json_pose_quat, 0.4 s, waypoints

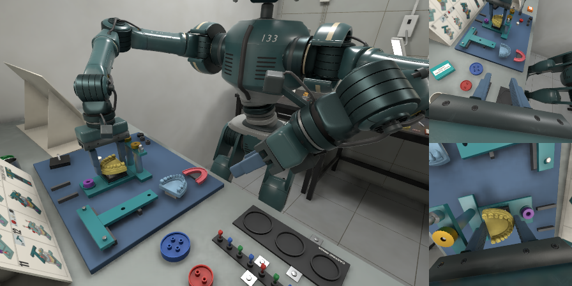R 522 -174 916, 0 0 -100, 99 -12 0, 56. L 461 197 1041, 0 -71 -71, -100 0 0, 41. Base. Camera 759 342 1249, -72 -52 -46, -60 80 3
{"right": {"position": [0.522, -0.174, 0.916], "rotation": [0.000, -0.750, -0.662, 0.001], "gripper": 0.056}, "left": {"position": [0.461, 0.197, 1.041], "rotation": [0.269, 0.654, -0.653, 0.271], "gripper": 0.041}, "base": [0.000, 0.000, 0.000]}

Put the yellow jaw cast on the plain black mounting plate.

{"right": {"position": [0.522, -0.174, 0.913], "gripper": 0.047}}
